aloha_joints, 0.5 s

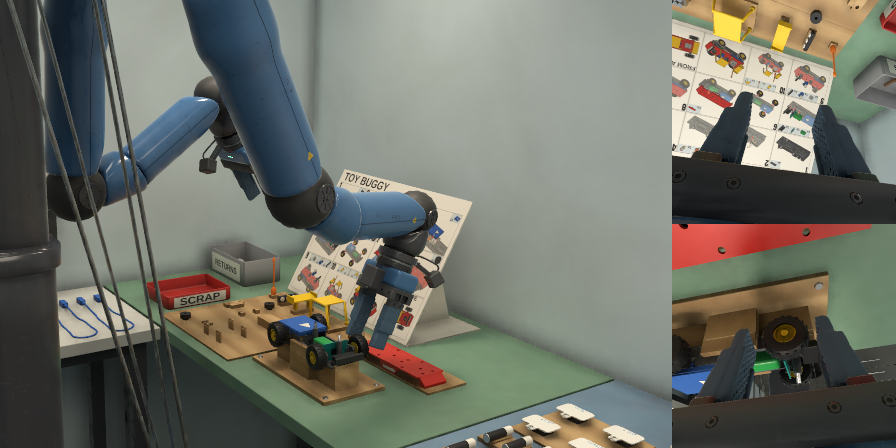R joints -19 22 60 8 -106 -161, 445 -61 75, -42 0 -91, 0 -100 0, 56. L joints 12 -11 133 2 -92 -3, 441 282 258, 50 7 -87, -14 99 0, 56. Torso joints 796. Base. Camera -414 -1189 595, 56 80 -23, 82 -57 2
[0.202, -0.191, 2.329, 0.035, -1.614, -0.049, 0.59, -0.325, 0.393, 1.054, 0.142, -1.854, -2.805, 0.59, 0.796, 0.000, 0.000, 0.000]

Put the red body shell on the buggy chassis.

[0.202, -0.192, 2.330, 0.035, -1.615, -0.049, 0.59, -0.313, 0.427, 1.079, 0.118, -1.851, -2.562, 0.83, 0.796, 0.000, 0.000, 0.000]
